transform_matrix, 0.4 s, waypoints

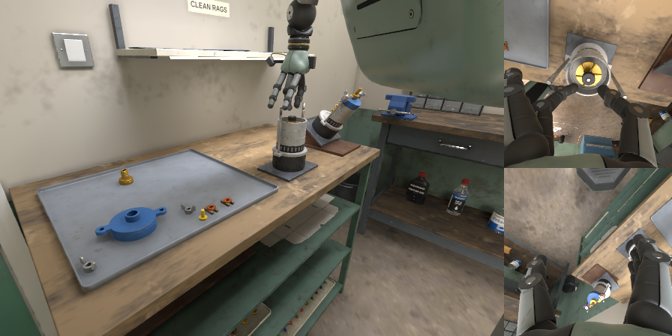R 449 -185 362, 0 0 -100, 0 100 0, 126, tips 0 -75 145, 23 74 147, 0 74 147, -23 74 147. L 617 80 217, -1 1 -100, 81 -59 -1, 29, tips 0 24 144, 23 -96 135, 0 -23 146, -23 -97 134. Base. Camera -153 219 343, 92 -2 -40, -2 -100 2
right matrix: -1.000 0.000 -0.002 0.449 0.000 1.000 0.002 -0.185 0.002 0.002 -1.000 0.362; gripper: 0.126; thumb: 0.000 -0.075 0.145; index: 0.023 0.074 0.147; middle: 0.000 0.074 0.147; ring: -0.023 0.074 0.147
left matrix: 0.589 0.808 -0.007 0.617 0.808 -0.589 0.009 0.080 0.003 -0.011 -1.000 0.217; gripper: 0.029; thumb: 0.000 0.024 0.144; index: 0.023 -0.096 0.135; middle: 0.000 -0.023 0.146; ring: -0.023 -0.097 0.134
base: 0.000 0.000 0.000

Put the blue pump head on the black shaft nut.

right matrix: -1.000 0.000 -0.001 0.449 0.000 1.000 0.001 -0.185 0.001 0.001 -1.000 0.362
left matrix: 0.588 0.809 -0.008 0.616 0.809 -0.588 0.010 0.081 0.003 -0.013 -1.000 0.238; gripper: 0.030; thumb: 0.000 0.025 0.145; index: 0.023 -0.102 0.130; middle: 0.000 -0.022 0.146; ring: -0.023 -0.103 0.129
